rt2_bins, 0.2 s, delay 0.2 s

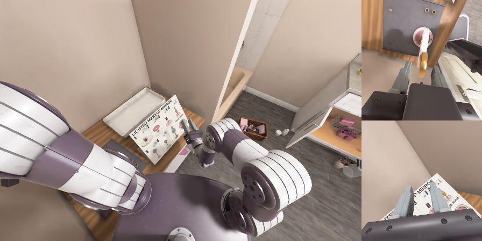R 439 32 330, 86 50 9, 50 -77 -39, 36. L 117 445 434, 1 1 -100, -38 -93 -1, 45. Base. Camera 13 11 940, 58 7 -81, 13 -99 0

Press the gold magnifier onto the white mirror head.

0 128 128 128 128 128 128 158 123 105 133 128 128 128 134 128 128 128
